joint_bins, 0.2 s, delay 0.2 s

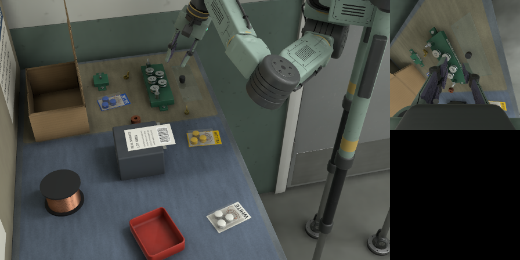R joints -81 97 66 134 -90 -95 35, 622 101 93, 36 12 -93, -93 0 -36, 33. Torso joints 577. Base. Camera 213 1277 895, 22 -72 -66, -96 -29 0

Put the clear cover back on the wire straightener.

123 128 126 138 134 131 202 71 127 128 128 128
